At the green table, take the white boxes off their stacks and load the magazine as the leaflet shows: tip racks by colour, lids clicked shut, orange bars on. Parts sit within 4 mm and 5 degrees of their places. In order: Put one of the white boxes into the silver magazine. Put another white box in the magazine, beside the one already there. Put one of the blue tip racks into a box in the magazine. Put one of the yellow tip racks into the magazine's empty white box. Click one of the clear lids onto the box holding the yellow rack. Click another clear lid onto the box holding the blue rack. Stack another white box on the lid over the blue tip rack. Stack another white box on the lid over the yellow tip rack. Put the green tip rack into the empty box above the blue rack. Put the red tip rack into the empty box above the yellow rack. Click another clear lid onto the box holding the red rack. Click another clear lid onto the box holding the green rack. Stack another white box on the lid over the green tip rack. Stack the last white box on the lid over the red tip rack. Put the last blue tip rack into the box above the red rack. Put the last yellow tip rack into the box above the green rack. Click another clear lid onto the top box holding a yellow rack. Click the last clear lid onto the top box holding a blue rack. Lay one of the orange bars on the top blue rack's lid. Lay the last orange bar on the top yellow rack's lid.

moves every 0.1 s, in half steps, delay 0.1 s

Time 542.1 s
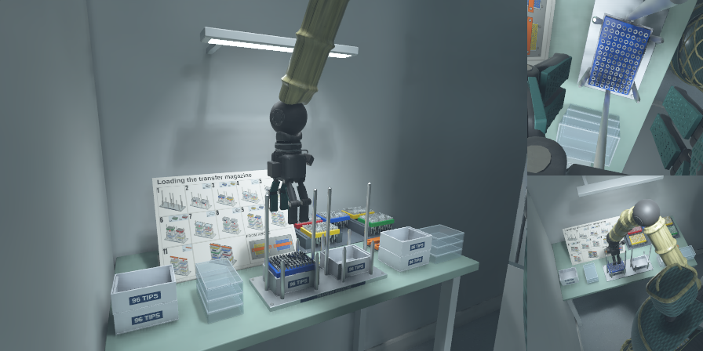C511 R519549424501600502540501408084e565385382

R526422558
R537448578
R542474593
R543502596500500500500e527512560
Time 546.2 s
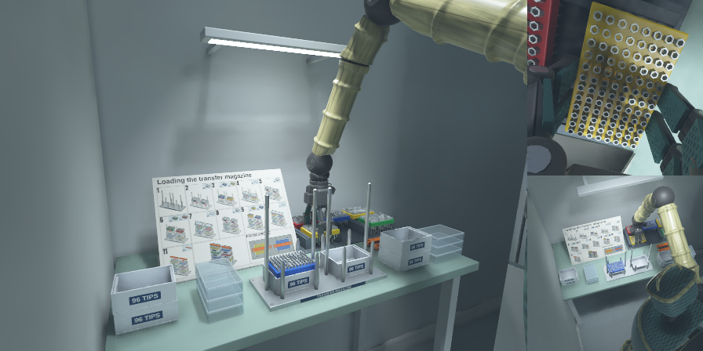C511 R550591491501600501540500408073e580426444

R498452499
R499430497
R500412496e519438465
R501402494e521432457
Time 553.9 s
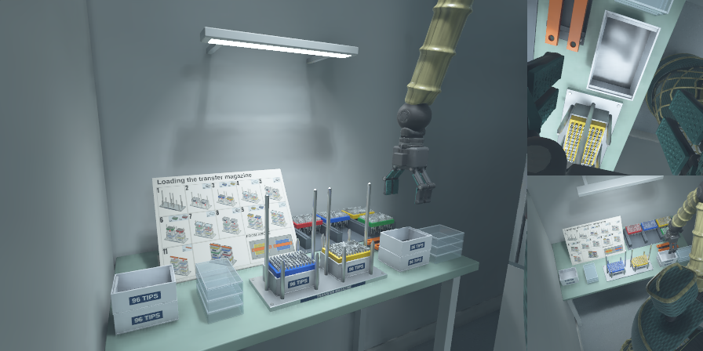C511 R613555460500600500540500408097e631385421

R597540532
R596544534
R587550531
R570554523501498498500
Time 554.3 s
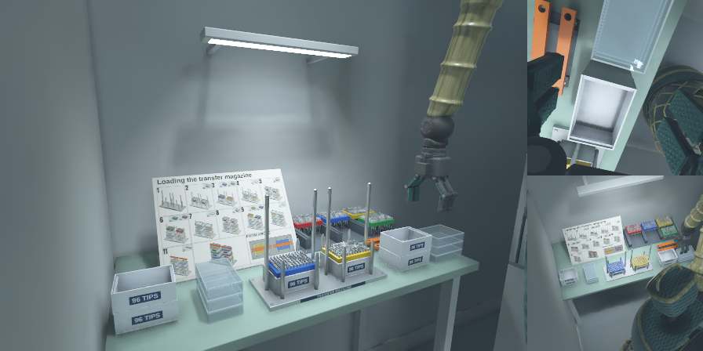C511 R634563467500600500540500408097e645394429

R545550515
R520540505
R504524500
hold
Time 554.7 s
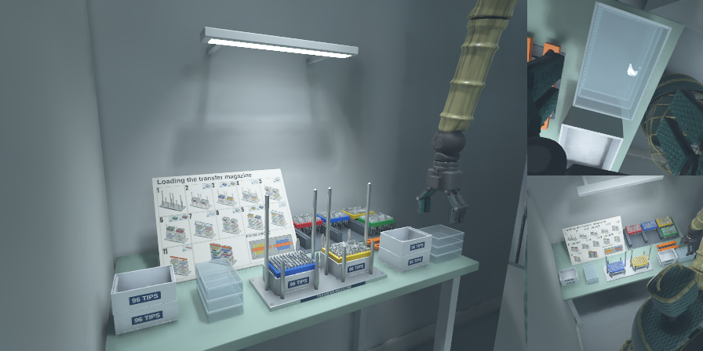C511 R642573470500600500541500409097e648401436

R499500497
hold
hold
hold
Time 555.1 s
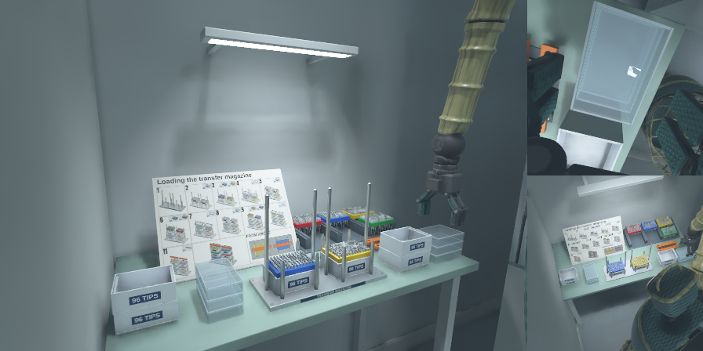C511 R642574470501600501541500409097e648401436

hold
R498498499
hold
R498498499
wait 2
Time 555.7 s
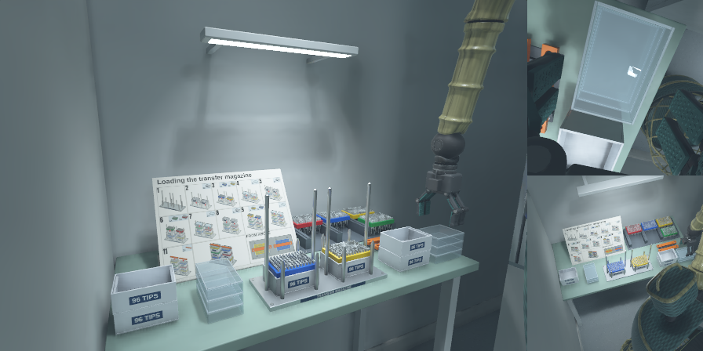C511 R642574470501600501541500409097e647401436

R501506498
R498516499
R497534501
R497548501498502499500
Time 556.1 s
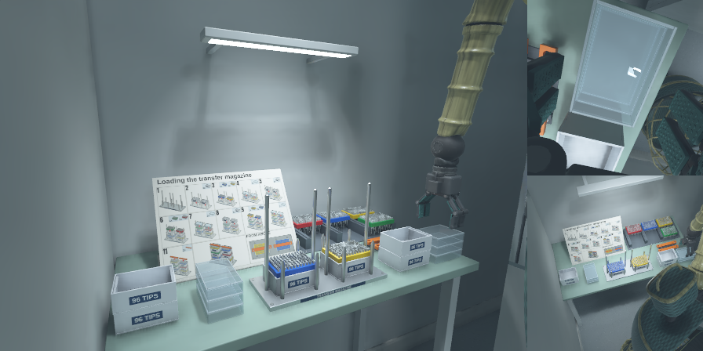C511 R641578470501600501541500409097e646404439

R500550500
R500542500
R501528498
R499518497
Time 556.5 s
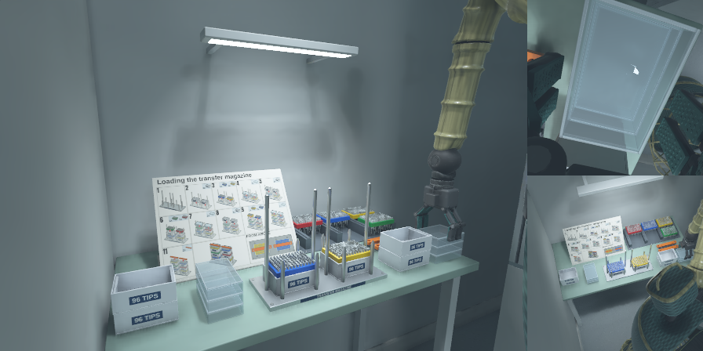C511 R642587470501600500540499408097e644411446

hold
hold
hold
R501500498502500501471
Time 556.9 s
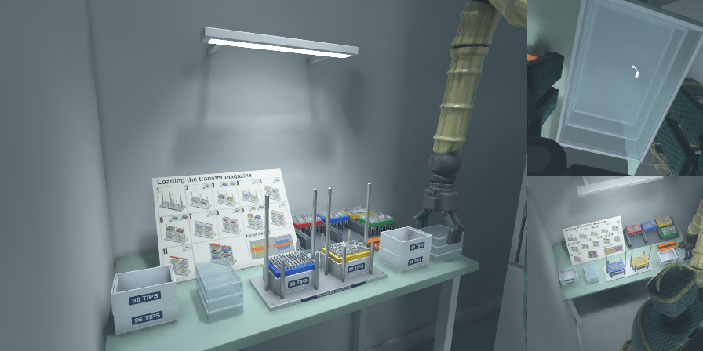C511 R641588470501600500540499408097e644412447

hold
hold
hold
hold
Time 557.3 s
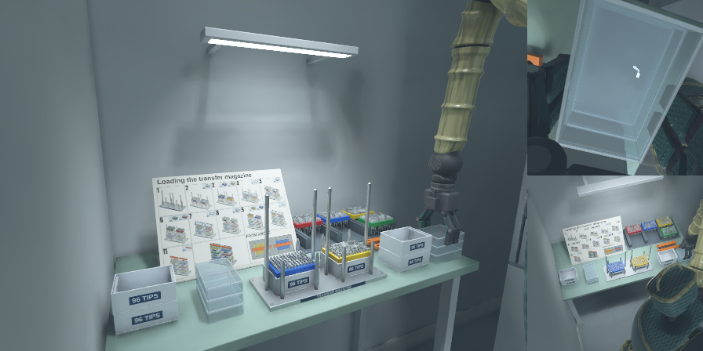C511 R642588470501600501540500408081e645413447

hold
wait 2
R498486499
R498470499
R495444497
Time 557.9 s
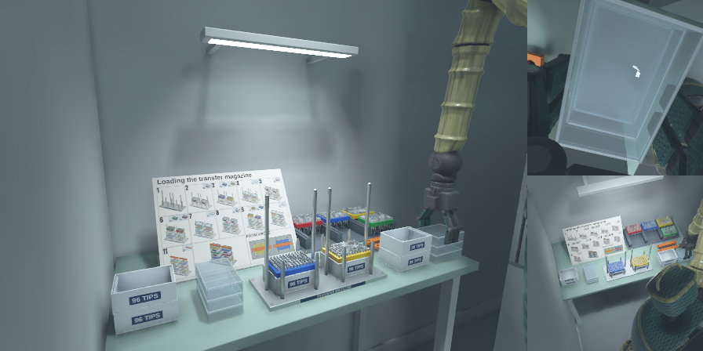C511 R642587470501600501540500408081e645412446

R491422495e498436445
R479404492e490424431
R464398486e487422425
R450402482e479426422
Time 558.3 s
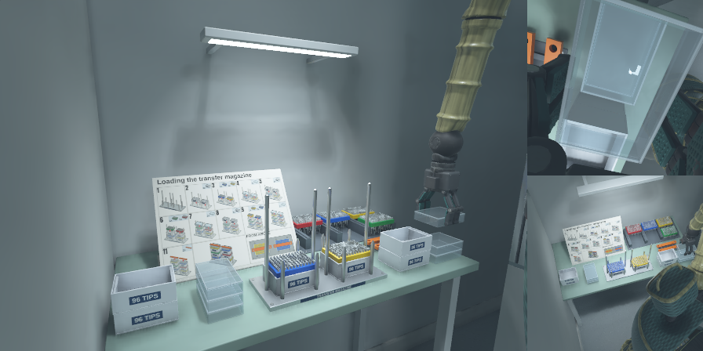C511 R638569469500600501540501408081e645399435

R439410478498500499500e473434424
R428418476
R420426473
R413432469
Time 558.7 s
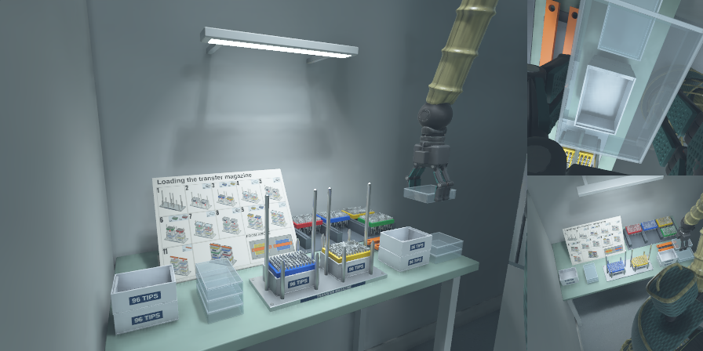C511 R623548463501600501540500408081e636381415

R410438467
R406446467
R403452468
R401458467
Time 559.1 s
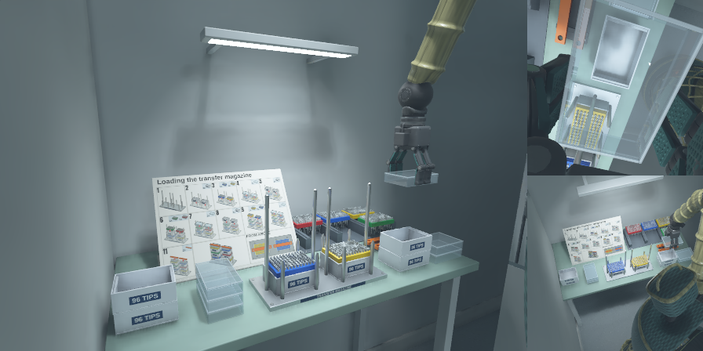C511 R603536456502600501540500408081e626374402

R399462466e450482451
R396466464e447486457
R394472463e450490463
R394480463e448496469
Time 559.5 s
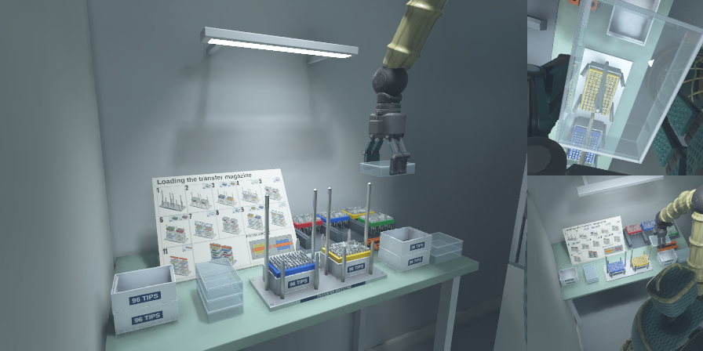C511 R581529448502600501540500408081e613371391

R396490464
R406504467
R419516472
R449524484
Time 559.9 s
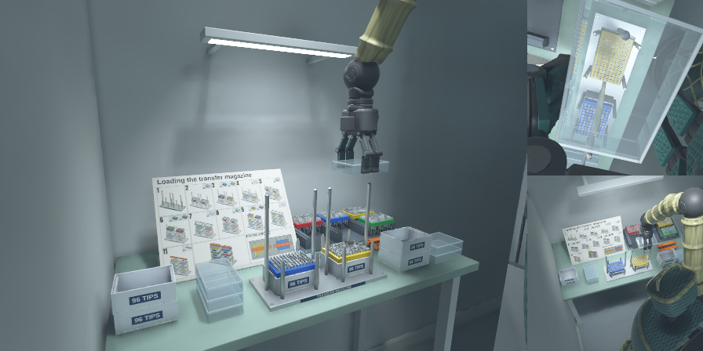C511 R562529441502600501540500408081e601372387

R481526493
R498518499
hold
hold
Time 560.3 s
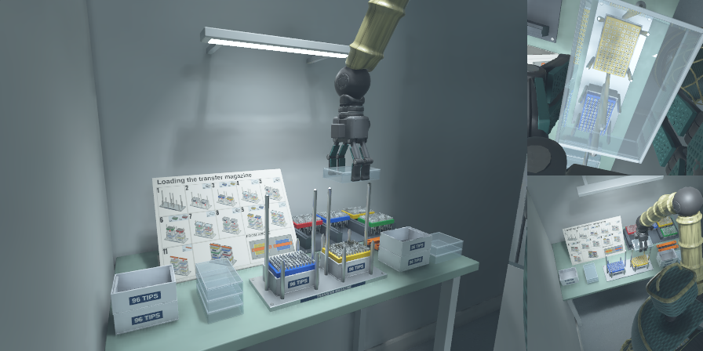C511 R559533441501600500540500408081e598373390

hold
hold
hold
hold
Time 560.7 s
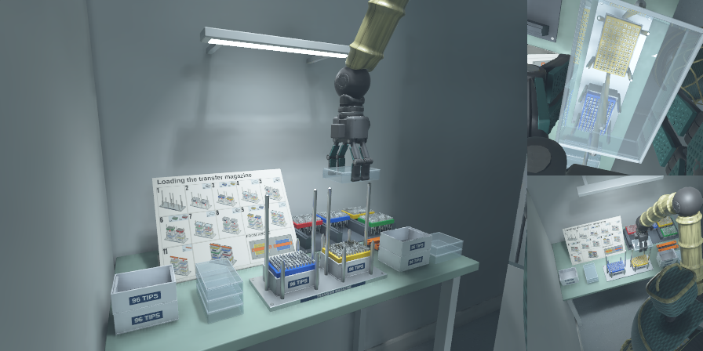C511 R559533441501600500540500408081e598373390

hold
hold
R500510500
R500522500
R500534500
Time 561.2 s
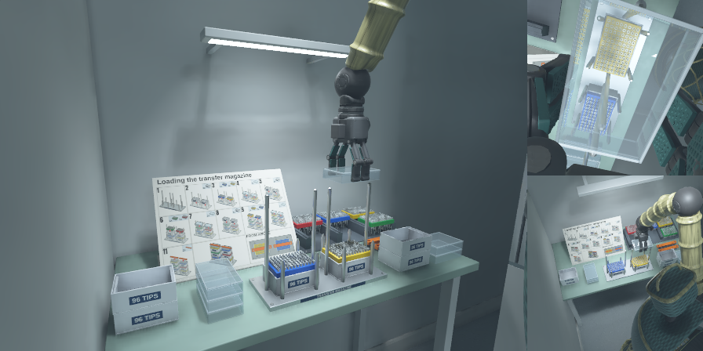C511 R559534441501600500540500408081e598374391

R498544499
R499562497
R501576498
R500584500
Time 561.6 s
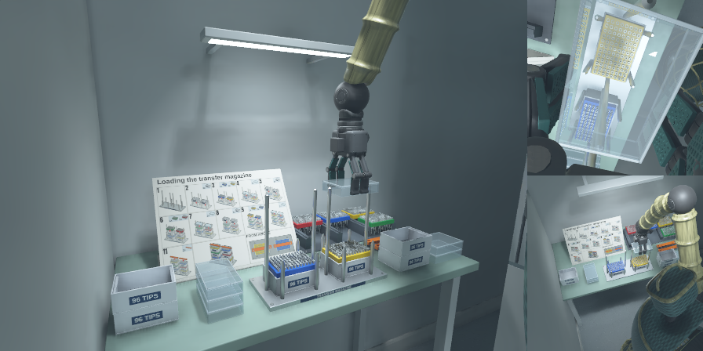C511 R559546440501600500540499408081e590381401

R500586500
R500586500
R501584498
R501584498
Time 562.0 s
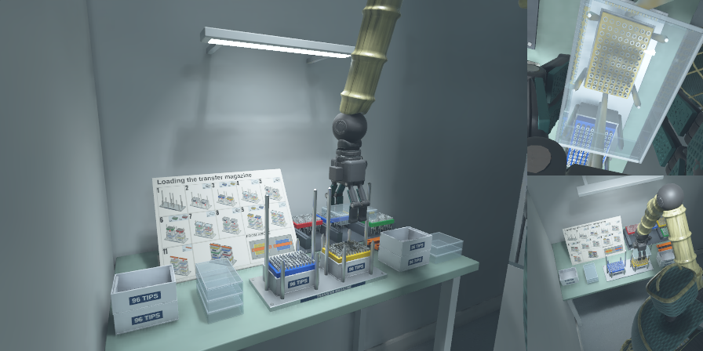C511 R559565441501600500540499408081e580394414

R500582500
R500568500
R500550500
R501536498
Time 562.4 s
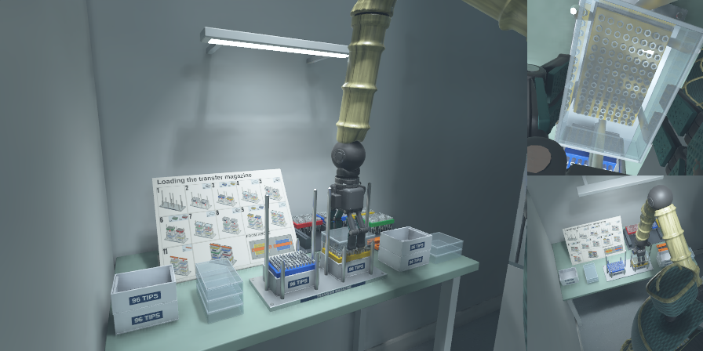C511 R559582441501600500540499408081e572406423

R501528498
R498522499
R500518500
R500510500
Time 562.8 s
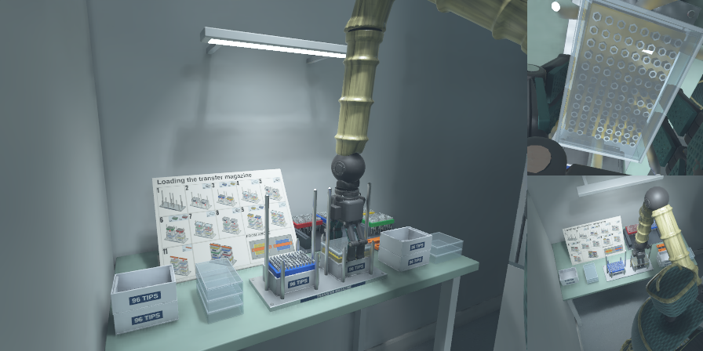C511 R559587441501600500540500408081e570411426

hold
hold
R500504500
R500500500
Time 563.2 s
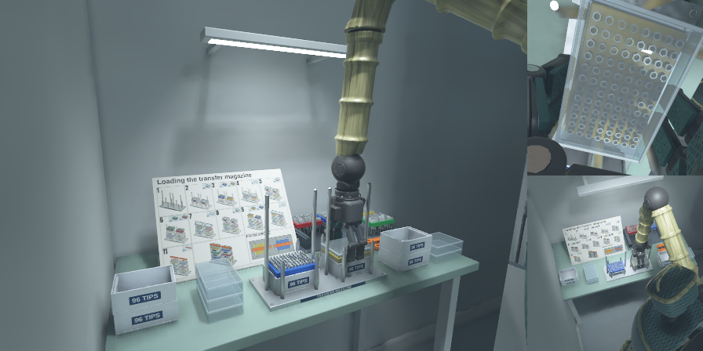C511 R559587441501600500540500408081e570411426

R500494500
R500490500
R501490498
hold
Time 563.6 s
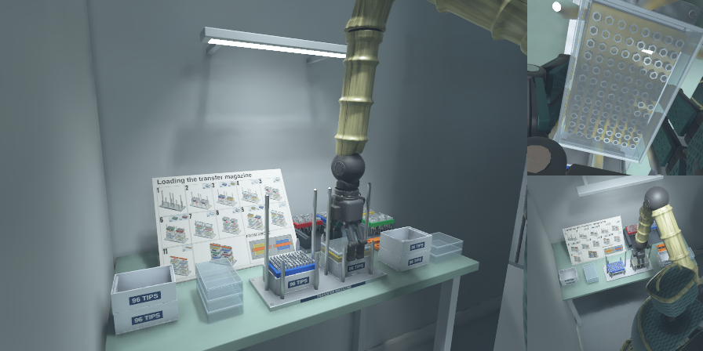C511 R559586441501600500540500408081e571409425

hold
hold
R498502499
R498504499
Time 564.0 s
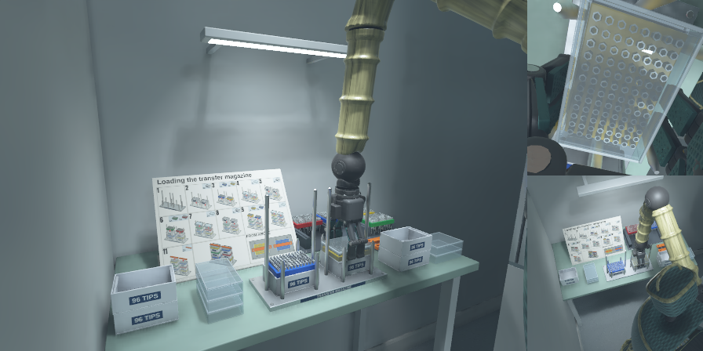C511 R559586441501600500540500408081e571410425

R500506500
R500506500
hold
hold
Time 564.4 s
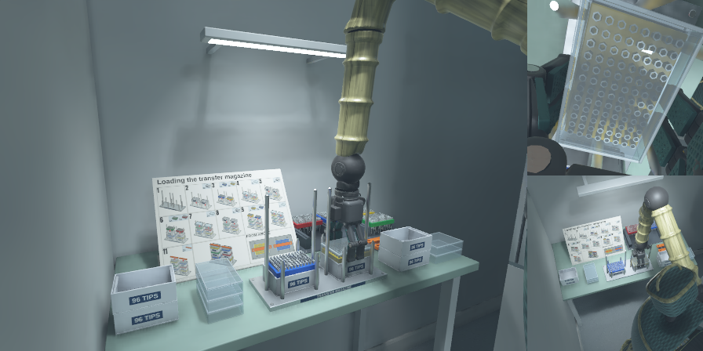C511 R559587441501600500540500408081e570410426

R500502500500500500514
R500502500500500500513
hold
hold
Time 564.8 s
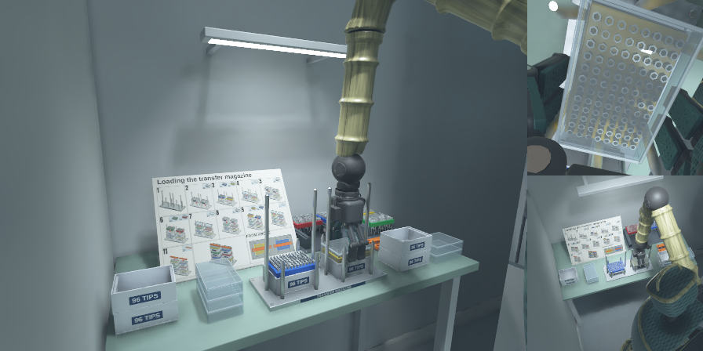C511 R559587441501600500540500408094e570411426

R499492497
R499482497
R500462500
R500436500
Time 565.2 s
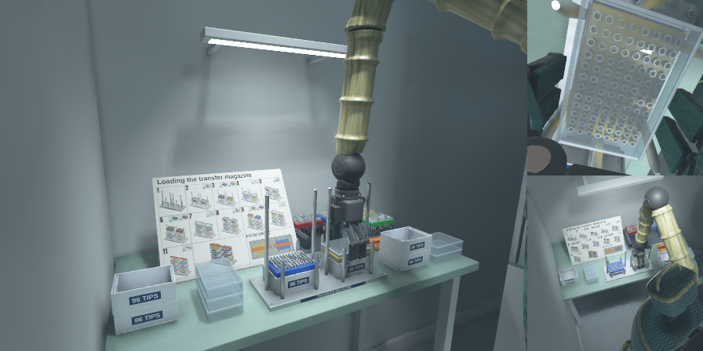C511 R559585441501600500540500408094e572407424

R501414498e534428443
R501398498e541420431
R497396498500496500504e549422434
R495404497501488498500e550432439
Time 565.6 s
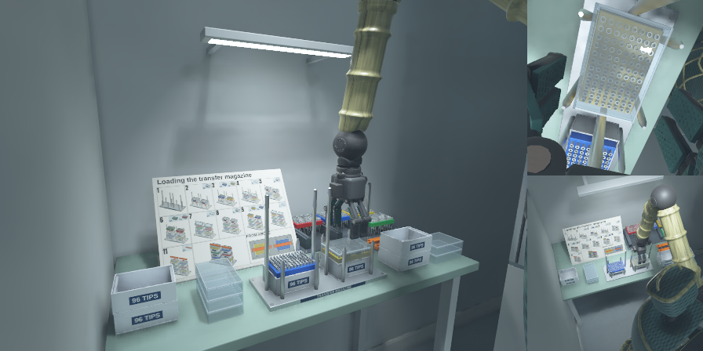C511 R559565441500600501540501408094e582391410

R485416494499478497500e545446443
R470424487498468499500e540456449
R456428481498464499500
R443432475500462500500
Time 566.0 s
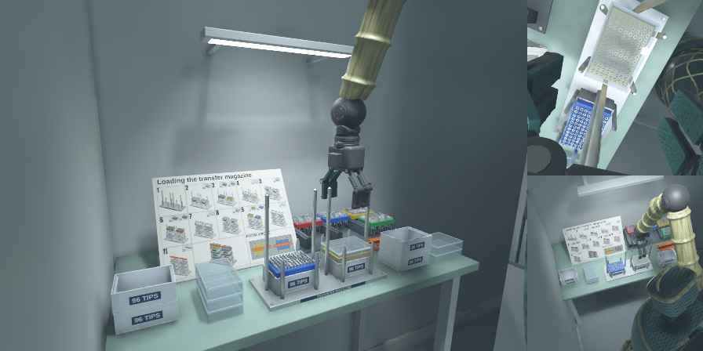C511 R555547439501600501557500418098e590380399

R433440472500462500500
R426444468500464500500
R420450466500464500500
R417456464498464499500
